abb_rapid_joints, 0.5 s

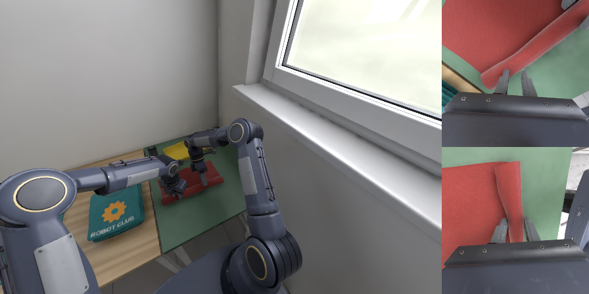R joints 5 56 13 74 -23 85 -66, 471 -168 36, -49 3 -87, -87 6 49, 34. L joints -17 53 19 91 -41 56 11, 456 -27 45, 1 0 -100, -75 -67 0, 24. Torso joints 453. Base. Camera 46 -40 692, 64 -35 -68, -47 -88 0
T_ROB_R: MoveAbsJ [4.6,55.8,13.2,73.9,-23.4,84.8,-65.7], vmax, fine, tool0;
T_ROB_R: g_MoveTo 33.6;
T_ROB_L: MoveAbsJ [-17.1,53.2,19.4,91.1,-40.9,56.0,11.2], vmax, fine, tool0;
T_ROB_L: g_MoveTo 23.7;
Set_torso [453.4];
Set_base [0.0,0.0,0.0];

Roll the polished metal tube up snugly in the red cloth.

T_ROB_R: MoveAbsJ [-0.3,40.0,5.3,93.6,-24.0,58.0,-31.8], vmax, fine, tool0;
T_ROB_R: g_MoveTo 23.5;
T_ROB_L: MoveAbsJ [-15.3,57.8,20.6,81.2,-41.0,60.6,6.2], vmax, fine, tool0;
T_ROB_L: g_MoveTo 23.5;
Set_torso [452.4];
